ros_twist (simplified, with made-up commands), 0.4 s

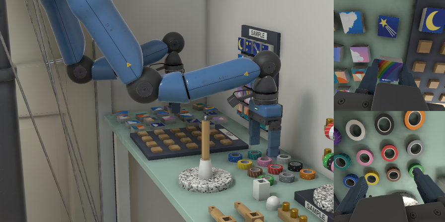R 549 -362 77, 0 0 -100, 0 -100 0, 94. L 464 119 75, 0 0 -100, -14 -99 0, 41. Base. Camera -149 -1628 568, 31 91 -26, 95 -32 -1

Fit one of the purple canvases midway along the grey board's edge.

right_twist: {linear: {x: 0.000, y: 0.000, z: 0.000}, angular: {x: 0.00, y: 0.00, z: 0.00}}
right_gripper: {position: 0.094}
left_twist: {linear: {x: -0.026, y: -0.084, z: 0.008}, angular: {x: 0.00, y: -0.01, z: -1.49}}
left_gripper: {position: 0.031}
cmd_vel: {linear: {x: 0.000, y: 0.000}, angular: {z: 0.000}}
